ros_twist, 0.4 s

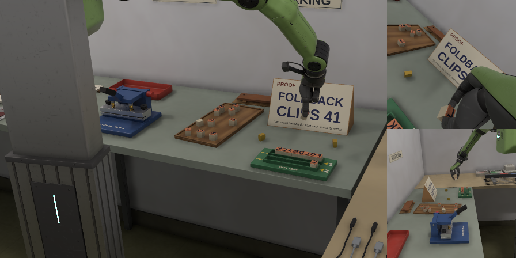R 277 -626 151, -8 5 -100, 99 9 -8, 8, tips 16 31 124, 15 64 125, 6 44 63, -10 42 56. Base. Camera -1317 -776 813, 87 28 -41, 28 -96 -6

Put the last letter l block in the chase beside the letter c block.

twist: {linear: {x: 0.004, y: 0.003, z: 0.002}, angular: {x: 0.00, y: 0.00, z: 0.00}}
gripper: {position: 0.000}
thumb: {thumb_x: 0.000, thumb_y: 0.000, thumb_z: 0.000}
index: {index_x: 0.000, index_y: 0.000, index_z: 0.000}
middle: {middle_x: 0.000, middle_y: 0.000, middle_z: 0.000}
ring: {ring_x: 0.000, ring_y: 0.000, ring_z: 0.000}
cmd_vel: {linear: {x: 0.000, y: 0.000}, angular: {z: -0.118}}
